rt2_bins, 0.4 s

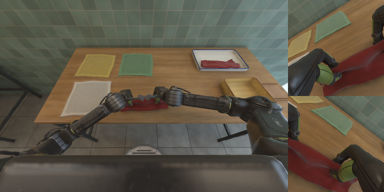R 421 -72 32, 0 14 -99, 100 9 2, 4, tips 15 31 125, 25 51 126, 6 49 126, -10 43 56, -22 41 51. L 406 77 29, 2 -16 -99, -100 -9 0, 0, tips 16 -35 125, 25 -50 126, 6 -46 124, -10 -43 56, -22 -42 51. Base. Head 0 57. Camera 92 0 586, 54 0 -84, 0 -100 0

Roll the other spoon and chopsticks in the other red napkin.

0 130 128 139 128 128 128 255 128 128 128 128 128 128 128 128 128 128 128 128 128 128 128 129 128 139 128 128 128 255 128 128 128 128 128 128 128 128 128 128 128 128 128 128 128 128 128 128 128 128
